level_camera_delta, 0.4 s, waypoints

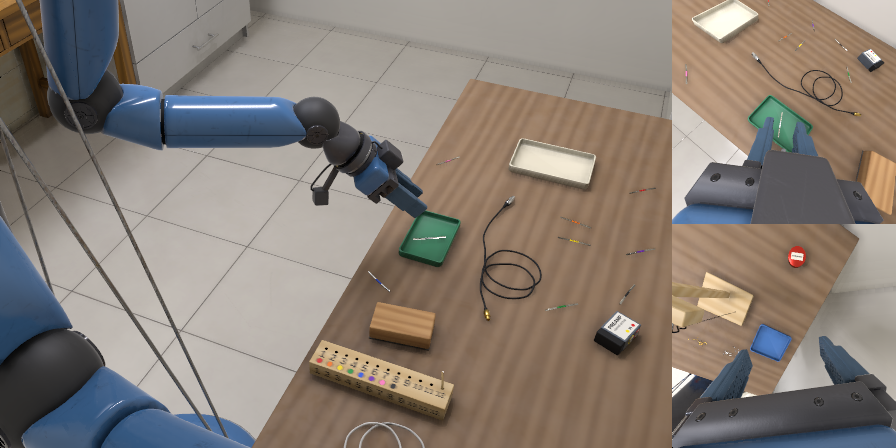R 39 617 158, 8 100 -5, 23 -6 -97, 94. L 129 724 907, 71 70 6, 9 0 -100, 30. Camera 815, 0 65 76, 100 0 0

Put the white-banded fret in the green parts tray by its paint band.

R500500500 L472464496500500500500
